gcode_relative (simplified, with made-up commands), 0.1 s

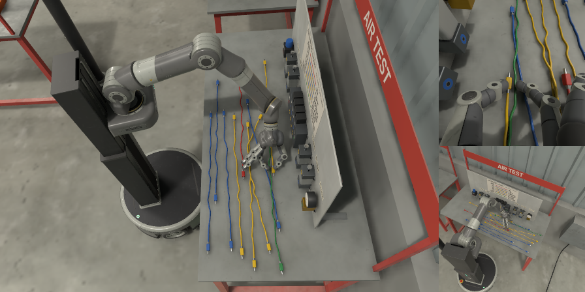R 603 -314 28, -13 -65 -75, -98 21 -1, 14, tips 0 -19 175, 30 123 159, 0 18 178, -30 125 156. Base. Camera 342 -923 1368, 3 50 -87, 97 -21 -8

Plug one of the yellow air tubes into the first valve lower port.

G91 G1 X-0.5 Y-0.1 Z1.3 A0.0 B0.0 C0.0 S29.8
M100 (thumb) 0.0 -10.3 0.6
M100 (middle) 0.0 8.8 0.2
